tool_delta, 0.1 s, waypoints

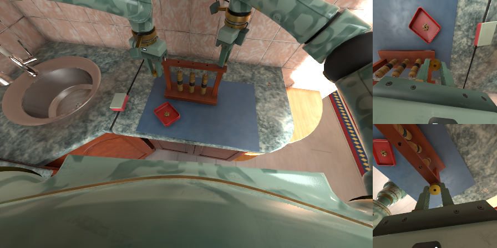R 142 320 426, -1 100 -1, 58 1 81, 26. L -123 353 404, 0 100 1, -92 0 40, 26. Base. Camera 560, 0 90 44, 100 0 0

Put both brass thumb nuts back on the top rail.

R499501501500500500474 L489497479500500466474 B500500500
